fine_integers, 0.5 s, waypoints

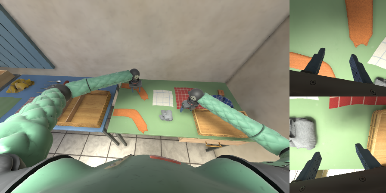R 547 -353 945, -1 0 -100, 14 -99 0, 77. L 761 82 948, 0 0 -100, 6 -100 0, 56. Base. Head 0 52. Camera 139 -3 1668, 61 0 -79, 0 -100 0
54689,-35262,94512,-31305,-2199,98,7680,76149,8156,94838,31380,978,12,5561,0,0,0,0,9073

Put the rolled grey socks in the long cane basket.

55138,-30972,93420,-31305,-2089,68,9092,82316,14899,93697,31404,389,54,5560,2,5,-1,0,9073
